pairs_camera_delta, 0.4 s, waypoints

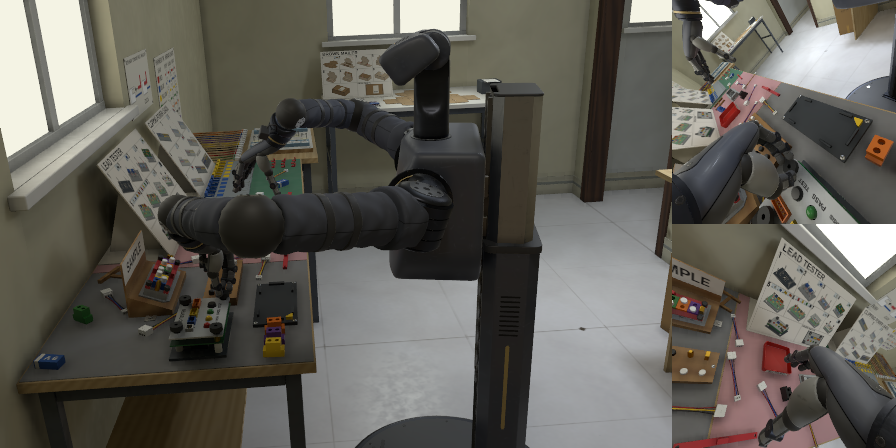R -202 -87 1650, 4 94 34, -91 -11 39, 96, tips 15 -12 123, 21 106 124, 4 106 125, -13 107 122, -28 104 102. L -235 132 1349, 4 94 34, -30 33 -89, 14, tips 15 -31 124, 24 -60 125, 7 -61 125, -10 -42 59, -21 -41 53. Base. Camera 659, -4 -94 -35

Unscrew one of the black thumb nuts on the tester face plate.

R: position x=-1 y=+0 z=+0 rotation rx=+0.2 ry=-0.2 rz=-0.6 | L: position x=+0 y=+2 z=+0 rotation rx=-0.2 ry=-18.0 rz=-6.1 grip=+2 thumb thumb_x=+0 thumb_y=+1 thumb_z=+0 index index_x=+0 index_y=-2 index_z=+0 middle middle_x=+0 middle_y=-2 middle_z=+0 ring ring_x=+0 ring_y=-1 ring_z=-1 little little_x=+0 little_y=+0 little_z=-1 | base forward=+0 left=+0 turn_left=+0.0
